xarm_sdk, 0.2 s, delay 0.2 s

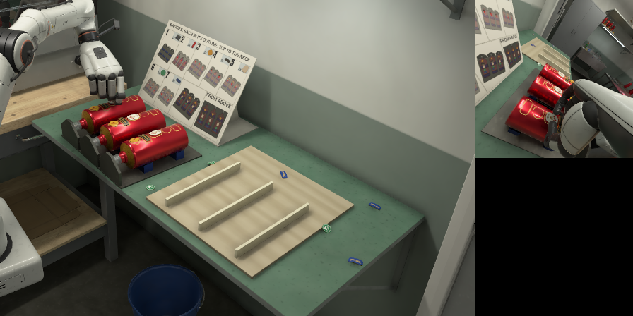R 586 325 100, 0 -4 -100, -1 -100 4, 6, tips 24 47 155, 25 87 156, 9 62 94, -14 59 84, -31 57 76. Base. Camera -87 -1138 949, 53 65 -55, 80 -60 7
arm.set_servo_cartesian([586.2, 324.9, 100.0, 177.8, -0.3, -0.3])
arm.set_gripper_position(39)
arm.move_thumb(24.0, 47.0, 154.6)
arm.move_index(25.0, 86.7, 156.3)
arm.move_middle(9.0, 62.4, 94.3)
arm.move_ring(-14.4, 59.1, 84.1)
arm.move_little(-30.7, 57.4, 76.2)
base.move(0.0, 0.0, 0.0)

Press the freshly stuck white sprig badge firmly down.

arm.set_servo_cartesian([586.2, 324.7, 97.9, 177.8, -0.2, -0.6])
arm.set_gripper_position(93)
arm.move_thumb(24.0, 40.3, 154.6)
arm.move_index(24.1, 92.5, 156.2)
arm.move_middle(9.0, 61.4, 100.8)
arm.move_ring(-14.4, 57.6, 88.1)
arm.move_little(-30.2, 55.9, 80.2)
base.move(-0.1, 0.1, 0.0)
